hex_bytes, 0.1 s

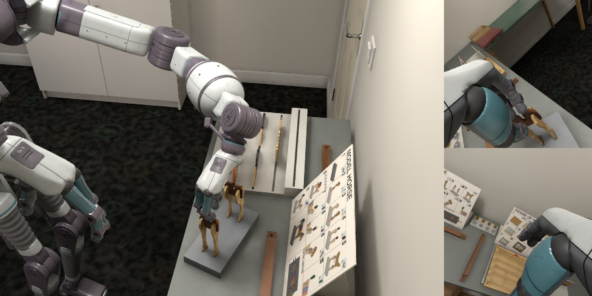R -280 619 551, 1 100 0, 95 -1 -30, 119, tips 21 -14 152, 30 130 154, 6 130 155. L -44 972 886, -3 100 -6, 48 6 87, 15, tips 21 -40 153, 34 -75 154, 9 -76 154. Base. Camera 1152, -1 65 76, 100 2 0

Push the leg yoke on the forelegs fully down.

800800800800800800000800800800800800800800800800800800800800800800DE7800800800800800800800800800800800800
